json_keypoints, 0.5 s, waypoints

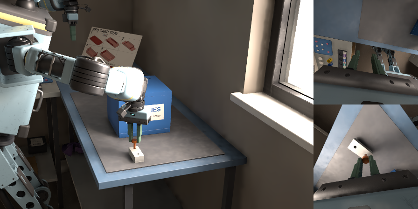R 404 -332 73, 0 0 -100, -79 61 0, 20. L 296 370 319, 0 1 -100, -3 -100 -1, 34. Base. Camera 14 -1578 715, 33 87 -36, 94 -34 3
{"right": {"points": [403.2, -331.8, 193.4, 419.3, -344.3, 73.4, 387.7, -319.9, 73.3]}, "left": {"points": [295.5, 368.9, 439.1, 295.4, 342.6, 318.9, 296.9, 397.1, 319.3]}, "base": [0.0, 0.0, 0.000]}

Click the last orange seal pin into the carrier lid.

{"right": {"points": [415.2, -308.1, 292.4, 426.1, -317.3, 172.4, 403.2, -299.6, 172.5]}, "left": {"points": [295.3, 369.1, 439.0, 295.2, 342.8, 318.8, 296.7, 397.2, 319.3]}, "base": [0.1, 0.1, 0.000]}
